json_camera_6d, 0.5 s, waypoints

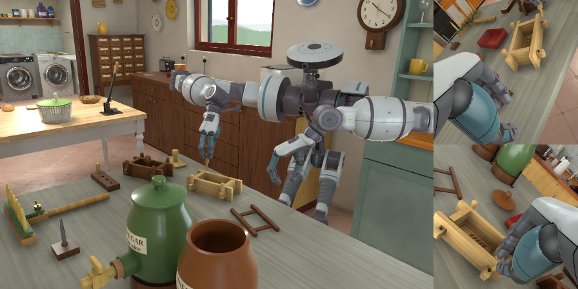R -32 39 1401, -8 97 23, -31 19 -93, 2, tips 21 45 153, 30 64 154, 6 71 155. L 241 116 1219, -1 95 32, 100 0 4, 34, tips 21 -31 153, 30 -85 154, 6 -85 154. Base. Camera 619, 1 -95 -33
{"right": {"position": [-0.032, 0.039, 1.401], "rotation": [0.947, 0.143, -0.289, -0.313, 0.195, -0.930], "gripper": 0.002, "thumb": [0.021, 0.045, 0.153], "index": [0.030, 0.064, 0.154], "middle": [0.006, 0.071, 0.155]}, "left": {"position": [0.241, 0.116, 1.219], "rotation": [-0.039, -0.321, 0.946, 0.999, -0.003, 0.040], "gripper": 0.034, "thumb": [0.021, -0.031, 0.153], "index": [0.030, -0.085, 0.154], "middle": [0.006, -0.085, 0.154]}, "base": [0.000, 0.000, 0.000]}

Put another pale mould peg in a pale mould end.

{"right": {"position": [-0.032, 0.050, 1.402], "rotation": [0.946, 0.153, -0.285, -0.309, 0.172, -0.935], "gripper": 0.000, "thumb": [0.021, 0.056, 0.150], "index": [0.030, 0.060, 0.153], "middle": [0.007, 0.063, 0.152]}, "left": {"position": [0.241, 0.116, 1.219], "rotation": [-0.043, -0.320, 0.946, 0.999, 0.001, 0.046], "gripper": 0.034, "thumb": [0.021, -0.031, 0.153], "index": [0.030, -0.085, 0.154], "middle": [0.006, -0.085, 0.154]}, "base": [0.000, 0.000, 0.000]}
